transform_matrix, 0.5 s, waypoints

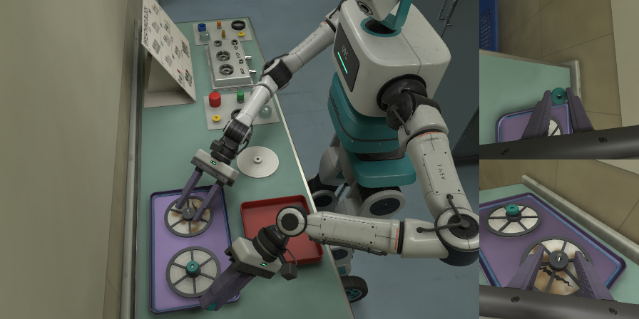R 596 260 912, 57 62 -54, 74 -68 0, 56. L 537 550 980, 70 36 -62, 62 13 77, 27. Camera 497 879 1813, -5 -66 -75, -100 8 0
right matrix: 0.370 0.735 0.568 0.596 0.398 -0.678 0.618 0.260 0.840 -0.003 -0.543 0.912; gripper: 0.056
left matrix: -0.363 0.618 0.698 0.537 0.923 0.134 0.361 0.550 0.130 0.775 -0.619 0.980; gripper: 0.027

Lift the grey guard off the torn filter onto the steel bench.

right matrix: 0.370 0.735 0.568 0.596 0.398 -0.678 0.618 0.260 0.839 -0.003 -0.543 0.912; gripper: 0.032
left matrix: -0.363 0.618 0.698 0.537 0.923 0.133 0.362 0.550 0.130 0.775 -0.618 0.980; gripper: 0.018
